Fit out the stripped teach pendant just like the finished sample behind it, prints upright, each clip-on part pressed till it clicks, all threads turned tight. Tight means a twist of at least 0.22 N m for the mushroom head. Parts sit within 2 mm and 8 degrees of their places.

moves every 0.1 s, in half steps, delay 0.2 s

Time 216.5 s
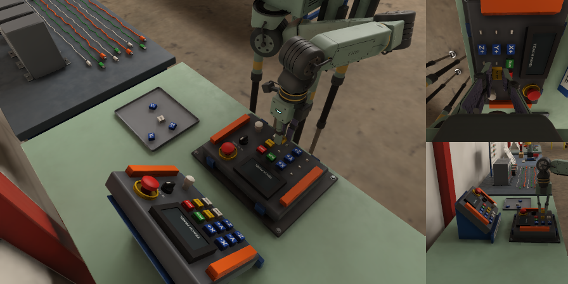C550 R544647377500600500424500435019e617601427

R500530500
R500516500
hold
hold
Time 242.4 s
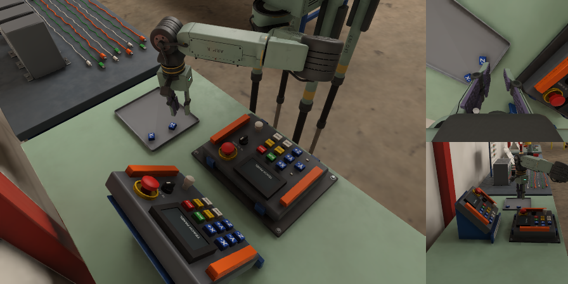C550 R468651412501600500596499472027e559596392

R480554502
R493546499
R500528497
R501514498
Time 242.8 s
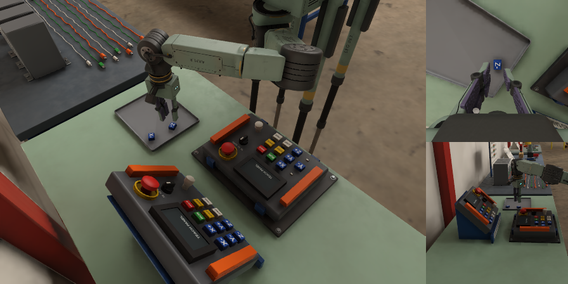C550 R460661414500600500593500464027e547600390

hold
R500502500
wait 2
R502510501
R505518504498500499500
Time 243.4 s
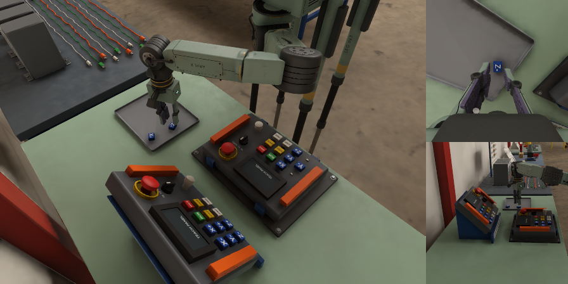C550 R460664414499600500593501464027e548601389

R503522502
R500520500
R500518500
R500516500
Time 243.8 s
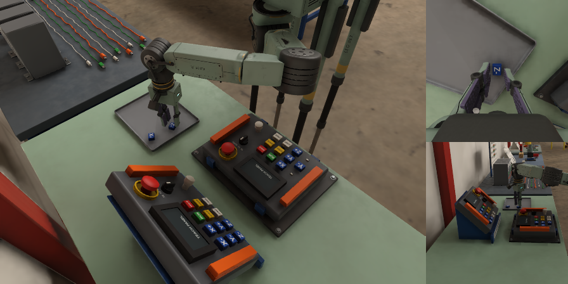C550 R461667415500600499593500464027e547602389

R500510500
R500506500500500500472e501512496
Re500510497
R500498500
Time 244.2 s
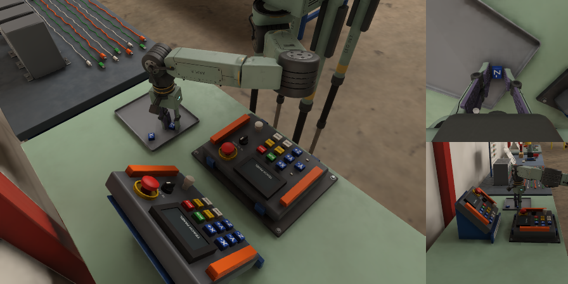C550 R461670414500600499593500464027e547604389

hold
hold
hold
hold
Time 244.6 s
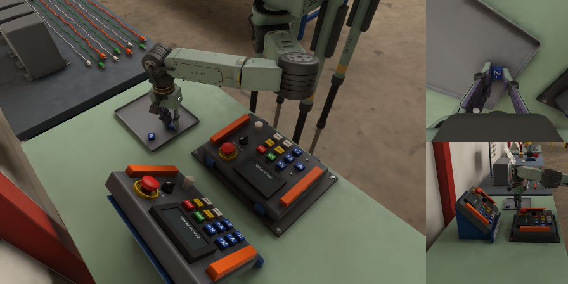C550 R461670414500600499593500464019e547605388

hold
R507482498500506500500
R521458493500512500500
R549434480500528500500
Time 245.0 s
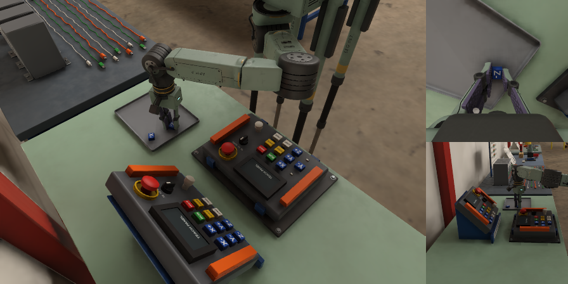C550 R461670414500600499593500464019e547605388

R577420463500544500500
R600426453501556498500
R612442448501566498500
R619466445500570497500
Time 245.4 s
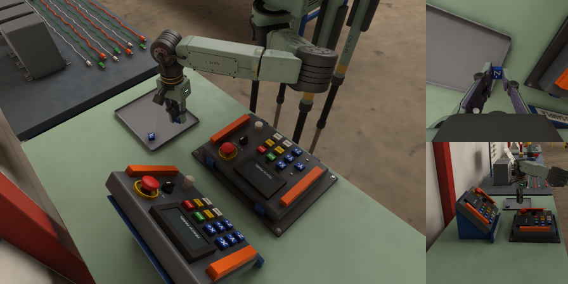C550 R471657410499600499584500446019e560601391

R617488447500568497500e614514543
R619500445500570497500e614492561
R619500445500570497500e607494568
R619500445500568497500e594498571
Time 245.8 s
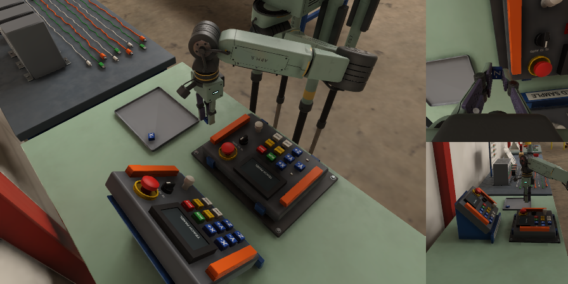C550 R496649399499600499547500412019e585606397

R616500446500568497500e584502571
R616500446500568497500e573498572
R619502445498568499500e564504570
R616502446500568500500e554500567
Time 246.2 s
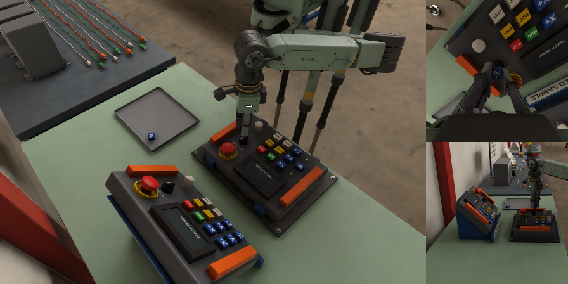C550 R522649387499600499497499400019e607606413

R613500446498568499500e542492563
R605500450498562499500e531492552
R588500459500552497500e523506533
R563500471500538497500e513496523
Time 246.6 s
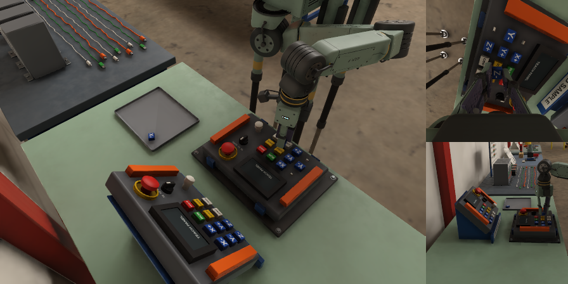C550 R547649375499600500448499415019e619606428

R540502481498524499500e505482519
R517510491e501486511
R505520496500504500500
R500528497
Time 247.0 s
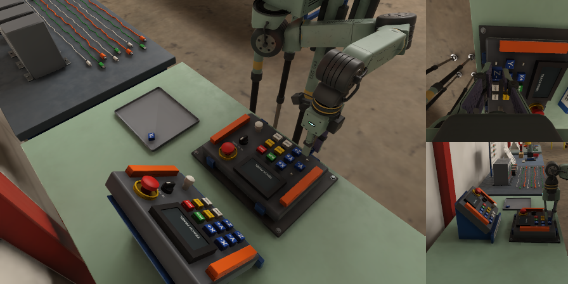C550 R562649369499600500425499434019e623605434

R498530499500500500500
R499522502
R500510500
R500504500
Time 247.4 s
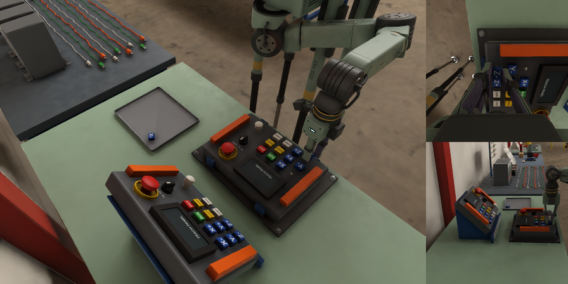C550 R563654368499600500424499435019e623606434

hold
hold
hold
R500504500
